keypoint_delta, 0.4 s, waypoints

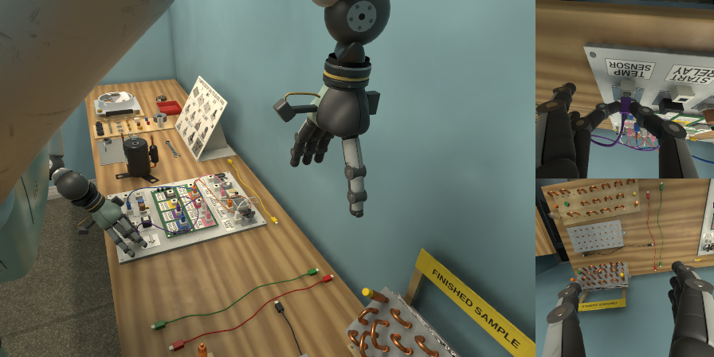R 109 285 468, 0 100 0, -38 0 93, 126, tips 0 -75 145, 23 74 147, 0 74 147, -23 74 147. L -378 746 847, 52 84 17, -39 7 92, 9, tips 0 15 144, 23 -76 146, 0 -12 145, -23 -75 146. Base. Camera 807, 3 53 85, 100 -5 0

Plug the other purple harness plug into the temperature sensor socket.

R500500500 L488517500521489491514489508t500466479i500499499m500546463r500499499 B500500500
